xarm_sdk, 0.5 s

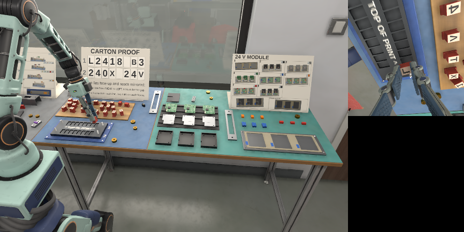R 435 -74 67, -13 -24 -96, 99 -1 -14, 20. Base. Camera -456 -591 746, 80 10 -59, 11 -99 -2
arm.set_servo_cartesian([434.7, -73.9, 67.4, -171.9, 13.9, 91.3])
arm.set_gripper_position(124)
base.move(0.0, 0.0, 0.0)

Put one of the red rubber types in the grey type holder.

arm.set_servo_cartesian([434.8, -73.0, 45.6, -172.4, 13.9, 91.2])
arm.set_gripper_position(65)
base.move(0.0, -0.1, 0.0)
